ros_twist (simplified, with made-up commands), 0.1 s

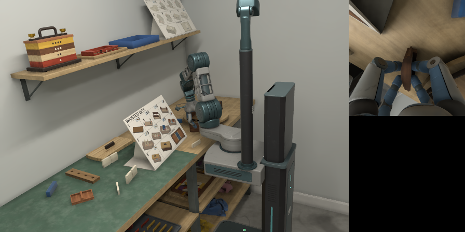R 397 -241 46, -23 3 -97, -14 -99 1, 29, tips 0 -24 157, 24 0 156, 0 24 156, -25 0 157. Base. Camera -485 1410 817, 50 -79 -35, -86 -51 -9

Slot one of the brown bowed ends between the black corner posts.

twist: {linear: {x: 0.001, y: 0.000, z: 0.020}, angular: {x: 0.00, y: 0.00, z: 0.00}}
gripper: {position: 0.013}
thumb: {thumb_x: 0.000, thumb_y: 0.011, thumb_z: -0.011}
index: {index_x: -0.017, index_y: 0.000, index_z: -0.014}
middle: {middle_x: 0.000, middle_y: -0.019, middle_z: -0.017}
ring: {ring_x: 0.013, ring_y: 0.000, ring_z: -0.022}
cmd_vel: {linear: {x: 0.000, y: 0.000}, angular: {z: 0.00}}
